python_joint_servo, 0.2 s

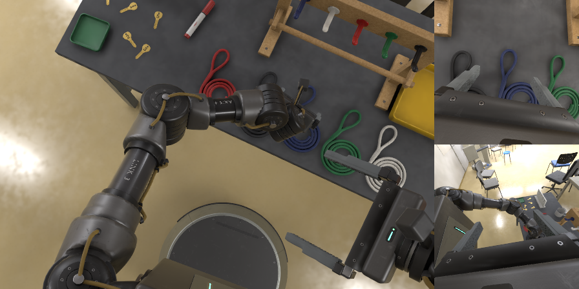R joints 110 31 -42 138 -65 15 -42, 320 -9 1506, 14 85 -51, 99 -11 9, 110. L joints 60 7 -90 74 -45 -46 -62, 597 -6 912, 49 -16 -85, -29 -96 2, 110. Torso joints 915. Camera 276 108 2081, 12 5 -99, 34 -94 -1
right.servo_j([1.916, 0.539, -0.737, 2.410, -1.130, 0.253, -0.737])
right.gripper.move(0.110)
left.servo_j([1.048, 0.129, -1.577, 1.290, -0.784, -0.801, -1.089])
left.gripper.move(0.110)
torso.move(0.915)

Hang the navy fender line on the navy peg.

right.servo_j([1.917, 0.538, -0.738, 2.409, -1.130, 0.252, -0.737])
left.servo_j([1.053, 0.119, -1.601, 1.281, -0.772, -0.806, -1.088])
